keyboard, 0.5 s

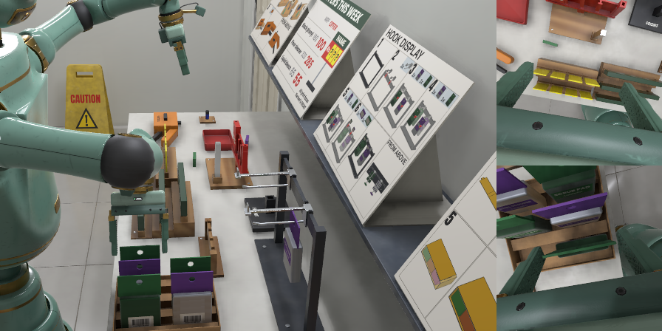R -202 720 1076, 6 90 -42, -99 0 -15, 93. L -163 493 1684, 25 97 3, 14 0 -99, 110. Base. Camera 856, 2 43 90, 100 -4 0

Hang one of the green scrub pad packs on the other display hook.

R> a1 f5
